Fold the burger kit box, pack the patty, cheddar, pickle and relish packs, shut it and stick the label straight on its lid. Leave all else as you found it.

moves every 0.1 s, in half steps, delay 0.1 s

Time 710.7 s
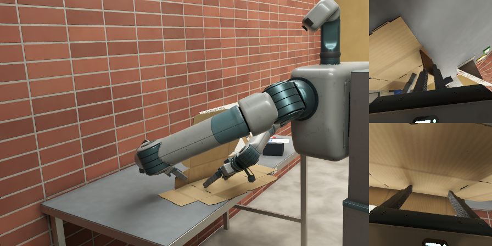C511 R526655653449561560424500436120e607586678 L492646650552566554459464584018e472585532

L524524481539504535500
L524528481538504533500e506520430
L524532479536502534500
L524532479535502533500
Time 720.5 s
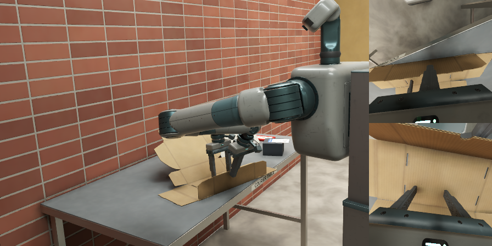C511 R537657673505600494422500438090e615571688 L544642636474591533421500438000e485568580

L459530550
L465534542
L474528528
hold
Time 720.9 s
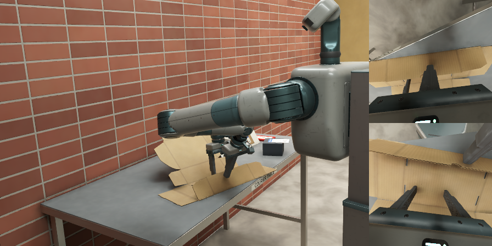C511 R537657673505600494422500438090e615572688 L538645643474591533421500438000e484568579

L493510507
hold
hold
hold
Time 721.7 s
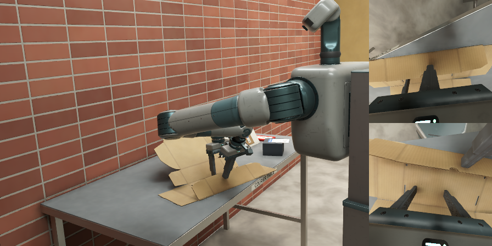C511 R537657673505600494422500438090e615572688 L538646643474591533421500438000e484569578

L562474422e513502518
L562496417499502501500e513518515
L554514416497508500500e512528505
L528522426494520500500e490512482
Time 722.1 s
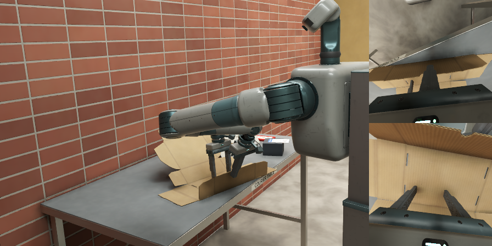C511 R537657673505600494422500438090e615572688 L547642632474591534421500438000e485569580

L502522439492534497500
L477516451489542497500
L465514456488548495500
L463514456486550496500
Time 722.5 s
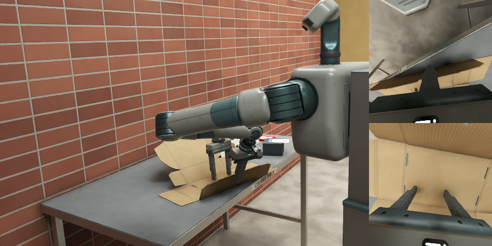C511 R537657673505600494422500438090e615572688 L547645622482592533410499456000e480568573

L458514457488550495500
L455514457486550494500
L454514455489550491500e449450395
L450514454492550488500e451444386
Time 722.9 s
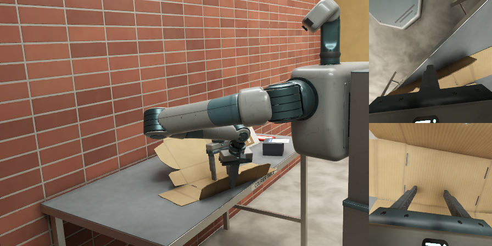C511 R537657673505600494422500438090e615572688 L541647616492595531403499478000e474563562

L446516452495550486500e454446374
L442516450495550483500e461450371
L439516450497548481500e470452374
L437516449498548480500e478450383
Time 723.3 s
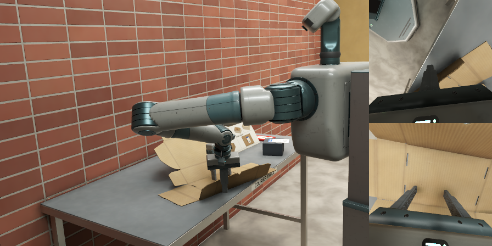C511 R537657673505600494422500438090e615572688 L532649608507596528400506504000e466555544

L436516453498546480500e485454400
L432516478500542482500e491478422
L427512509501534486500e495492453
L428506546500522492500
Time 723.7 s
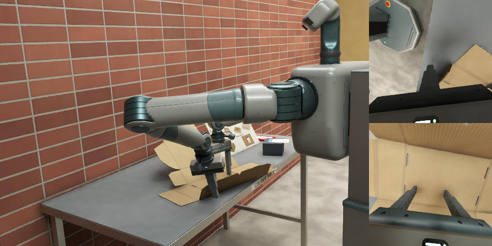C511 R537657673505600494422500438090e615571688 L522652602523595523405516528000e463549527

L434494573
L453480594
L475466604500502500500
L506464605e512478591
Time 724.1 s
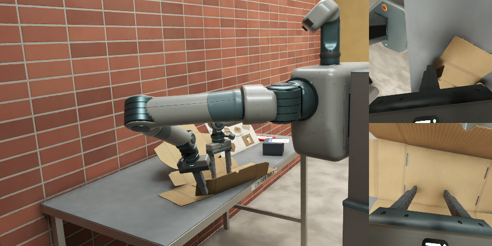C511 R537657673505600494422500438090e616572688 L513651613527594521408519534000e463548529

L534468604
L563484591
L583498574
L587510548
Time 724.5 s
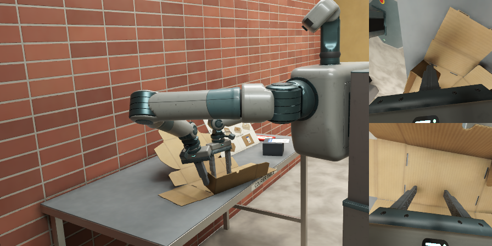C511 R537657673505600494422500438090e615572688 L518646628527594521408519535000e466546543

L581518527e518512559
L570522506e515514543
L560524497e512512535
L543520494
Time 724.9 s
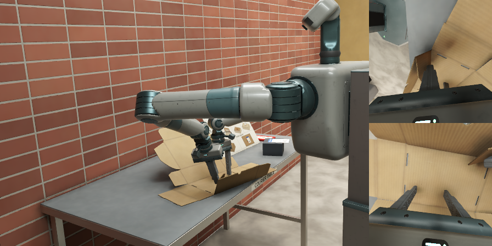C511 R537657673505600494422500438090e615571688 L529648632526594521408518535000e469547554

hold
hold
hold
hold
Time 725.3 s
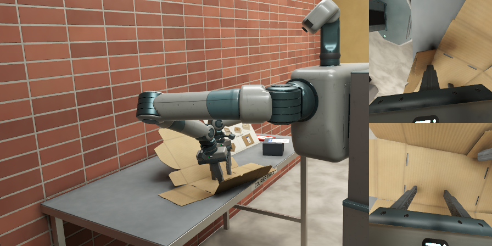C511 R537657673505600494422500438090e616572689 L533650632527594521408518534000e470548557

hold
hold
L496500498
L467488503500502500500
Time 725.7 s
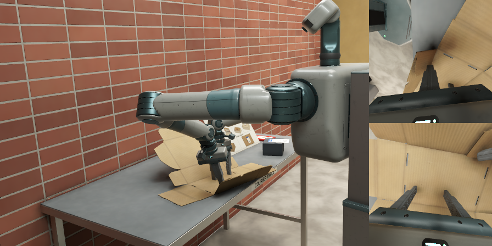C511 R537657673505600494422500438090e616572689 L534650632527594521408518535000e470548557

L435474505
L405468494500502500500
L394474478501502499500
L393488465506508497500e473498408
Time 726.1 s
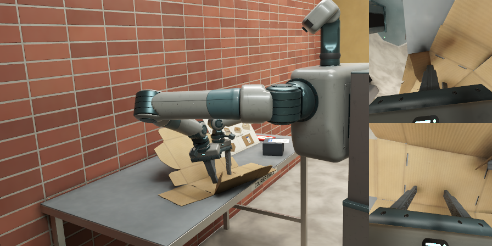C511 R537657673505600494422500438090e616572689 L524646632527594521408518535000e468546553

L396500465513514496500e477508403
L399508481520522495500
L401512501527530494500
L403512518533534492500
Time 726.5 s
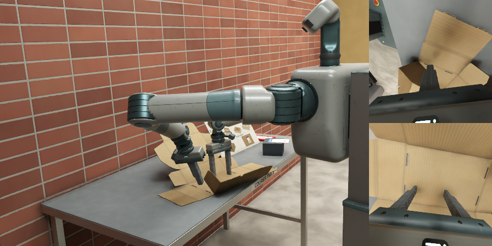C511 R537657673505600494422500438090e616572689 L506646627532591526413517546000e464549536

L402510526536536492500
L404510528539538492500
L402510529539538492500
L398512536539538492500
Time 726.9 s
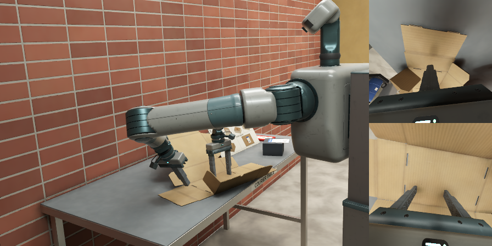C511 R537657673505600494422500438090e616572689 L493647631541585534423512563000e464557530

L393514546536536492500e516570542
L394516561530528494500
L397516577521520497500
L412516582513512499500
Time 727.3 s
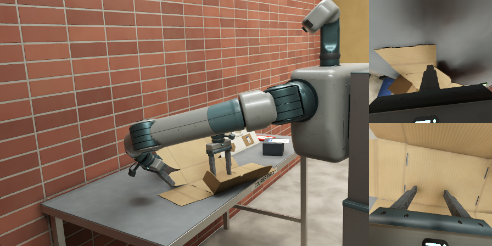C511 R537657673505600494422500438090e616572689 L476649638552576540436503577000e466568534

L429514580
L442514576
L472512576
L519510580500498503500e541508593
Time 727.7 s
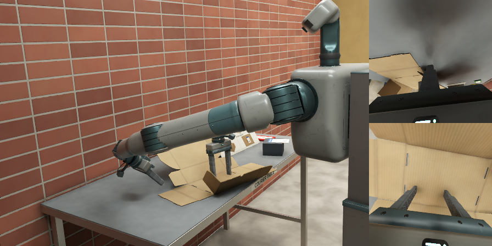C511 R537657673505600494422500438090e616572689 L465651650554574541439501579000e473575553

L556510565499494501500e515498535
L574508525494490500500
L573508482494484497500
L568504452492476494500
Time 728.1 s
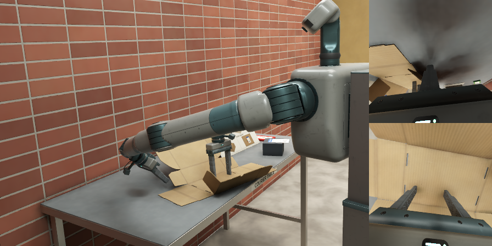C511 R537657673505600494422500438090e615572689 L472652659553574541437502578000e477575562

L564498442490468492500e452470384
L558490448488462489500
L549482459488456487500
L542476472488452484500
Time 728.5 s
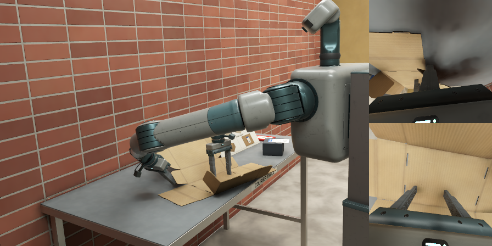C511 R537657673505600494422500438090e616572689 L482651650547575547423509563000e468570542

L542470481488452484500
L546468491491450484500
L551468497492450485500
L558470507495450486500e489430491
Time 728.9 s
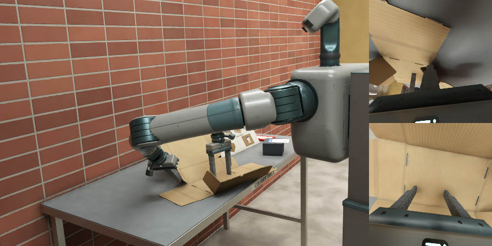C511 R537657673505600494422500438090e616572689 L487648648540574553411517543000e466565536

L566472519496452487500e495412521
Re496508496 L569480529499460487500e503406554
L567490539500470492500e510418577
L564502547500480494500e518438589
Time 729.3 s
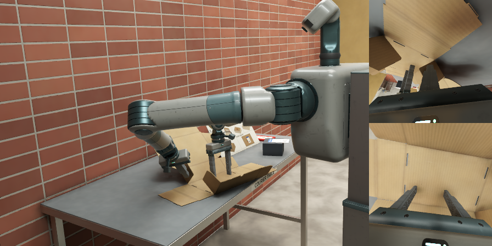C511 R537657673505600494422500438090e616572689 L497644652530573562405524518000e465549540

L557510551502486496500e520470585
Re499512496 L550520555e519506569
L538528554e516538550
L524534554e514562536
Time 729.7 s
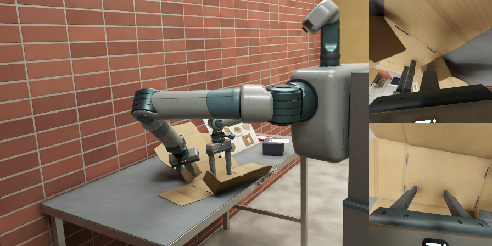C511 R537657673505600494422500438090e616572689 L505646660527572564404525513000e468547551

L512532543e511556527
L507524529e508542515
hold
L501506504500500500500
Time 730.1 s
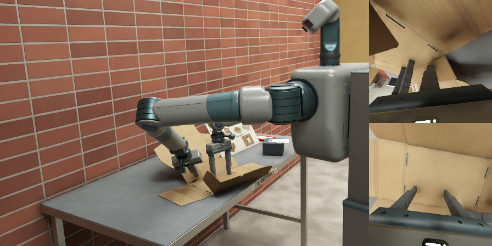C511 R537657673505600494422500438090e616572689 L506649665527572564404526512000e469554554

hold
hold
hold
hold
hold
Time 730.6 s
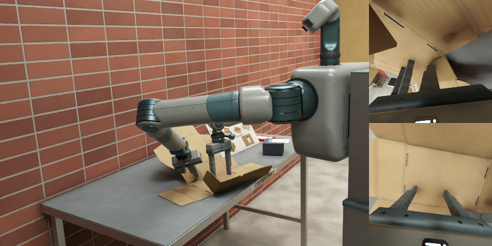C511 R537657673505600494422500438090e616572688 L506650666528572564404526512000e469555554

L503502500
hold
L504502499
hold
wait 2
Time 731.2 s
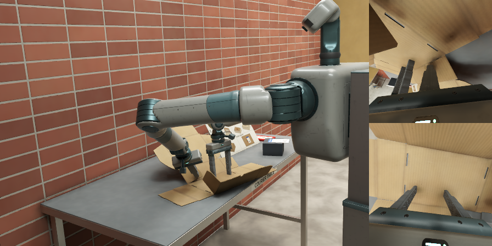C511 R537657673505600494422500438090e616572688 L507650666527572564404526512000e469555554

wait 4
L500500494
L493482471e487504458
L479464444e477498424
L457458423e471490397
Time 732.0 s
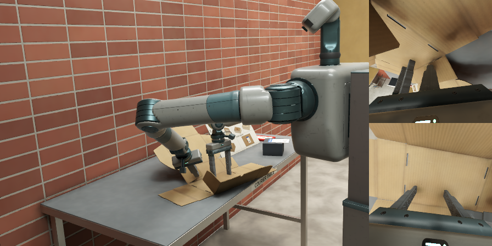C511 R537657673505600494422500438090e616572688 L506648664528572564404526512000e469555553

L441462413500502500500e474492391
L442472412500510503500e480502394
L452476414498520504500e485514397
L477472415498532507500e490514412
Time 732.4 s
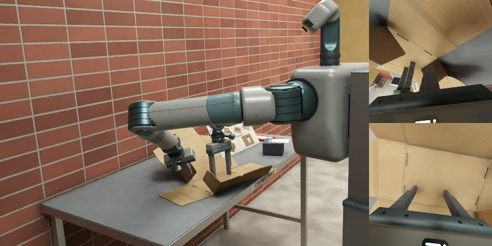C511 R537657673505600494422500438090e616572689 L498642651528572563404525514000e465553537

L498464421497542508500e494504430
L514462438489546512500e496488466
L522464459484546515500e499472511
L525470483476542519500e502458547
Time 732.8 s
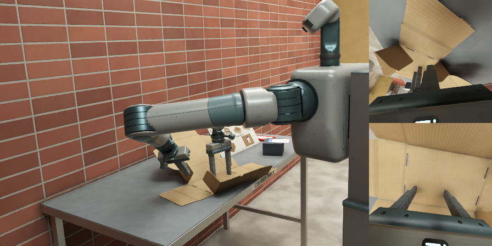C511 R537657673505600494422500438090e616572689 L497637639536576555408521533000e463554525

L523474498473540521500
L521478508470538524500
L518478511469536525500
L518478514469536525500
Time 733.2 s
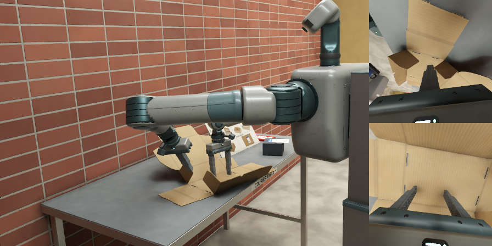C511 R537657673505600494422500438090e616572689 L500633639537586536415516549000e464548534

L516478515469536525500
L516478515469536525500
L516478515469536525500
L515476513470536527500e545450610
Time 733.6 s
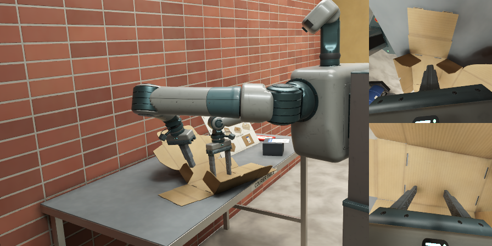C511 R537657673505600494422500438090e616572689 L502630641530594515423515563000e468541549

L515476513470536527500e551452610
L513474515470536527500e557452608
L513474515470534524500
L509482510478524517500
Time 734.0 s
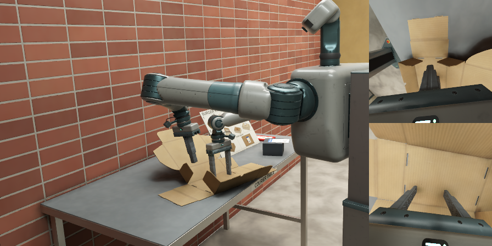C511 R537657673505600494422500438090e616572689 L504626643518598495434516574000e474534566

L505488506
L501496501
hold
hold
